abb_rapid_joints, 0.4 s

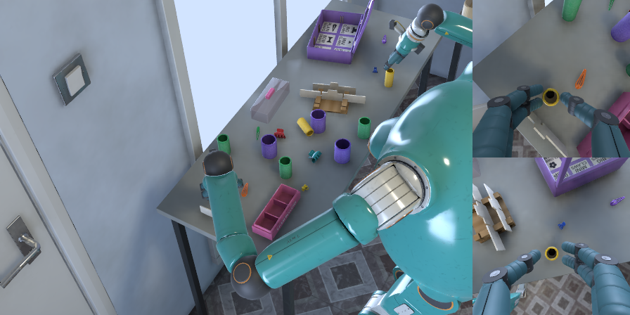R joints 5 58 11 119 -126 83 -72, 414 -441 99, 43 0 -90, 2 -100 1, 31, tips 0 -24 145, 12 24 147, -12 24 147. L joints 38 54 -26 104 -119 77 -89, 506 253 66, 31 -25 -92, -61 -79 1, 25, tips 0 22 145, 12 -20 147, -12 -20 147. Torso joints 469. Base. Camera -320 935 1396, 49 -45 -75, -74 -67 -9
T_ROB_R: MoveAbsJ [4.9,58.2,11.5,118.5,-125.8,83.2,-71.6], vmax, fine, tool0;
T_ROB_R: g_MoveTo 31.1;
T_ROB_R: Set_thumb [0.0,-24.4,145.4];
T_ROB_R: Set_index [11.5,23.6,146.5];
T_ROB_R: Set_middle [-11.5,23.9,146.5];
T_ROB_L: MoveAbsJ [38.4,54.0,-25.7,104.1,-119.4,77.1,-89.2], vmax, fine, tool0;
T_ROB_L: g_MoveTo 25.4;
T_ROB_L: Set_thumb [0.0,22.2,145.1];
T_ROB_L: Set_index [11.5,-20.3,146.6];
T_ROB_L: Set_middle [-11.5,-20.3,146.6];
Set_torso [469.3];
Set_base [0.0,0.0,0.0];

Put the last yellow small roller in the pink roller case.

T_ROB_R: g_MoveTo 31.2;
T_ROB_R: Set_thumb [0.0,-24.6,145.4];
T_ROB_R: Set_index [11.5,23.7,146.4];
T_ROB_R: Set_middle [-11.5,24.0,146.4];
T_ROB_L: MoveAbsJ [37.8,53.5,-26.3,103.3,-120.2,76.0,-89.7], vmax, fine, tool0;
T_ROB_L: g_MoveTo 5.3;
T_ROB_L: Set_thumb [0.0,19.4,145.1];
T_ROB_L: Set_index [11.5,-13.5,146.6];
T_ROB_L: Set_middle [-11.5,-13.5,146.6];
Set_base [-0.3,0.2,0.0];
